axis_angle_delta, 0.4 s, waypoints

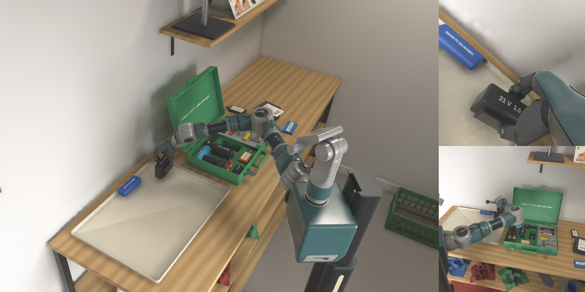R 552 -534 78, 0 0 -100, 89 -45 0, 40, tips 15 19 124, 24 74 125, 7 74 125, -10 40 60, -21 40 54. Base. Camera 489 841 1284, -10 -77 -62, -99 8 7

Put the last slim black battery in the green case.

position: -6.6 2.6 6.4; rotation: -0.02 0.00 -1.00 10.3; gripper: 2.5; thumb: 0.3 3.2 -0.9; index: -0.2 -1.7 -0.4; middle: -0.1 -1.6 -0.5; ring: -0.1 0.1 -0.3; little: 0.0 0.2 -0.3
base: 0.0 0.0 0.0
